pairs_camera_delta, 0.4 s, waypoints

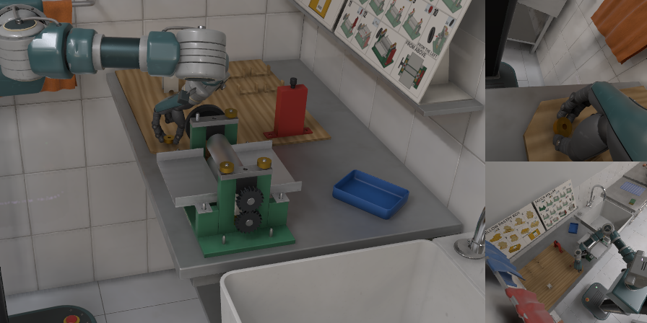R -189 -61 1764, -6 86 50, -91 -26 33, 21, tips 15 27 124, 24 62 125, 7 64 125, -10 43 55, -22 42 51. Base. Camera 1739, 6 -86 -51

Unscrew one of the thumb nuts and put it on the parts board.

position x=-1 y=+9 z=+5 rotation rx=+0.3 ry=-0.1 rz=-0.2 grip=-15 thumb thumb_x=+1 thumb_y=+17 thumb_z=-5 index index_x=-2 index_y=-8 index_z=-3 middle middle_x=+0 middle_y=-9 middle_z=-4 ring ring_x=-1 ring_y=+0 ring_z=+0 little little_x=+0 little_y=+0 little_z=+0 | base forward=-1 left=+0 turn_left=+0.0
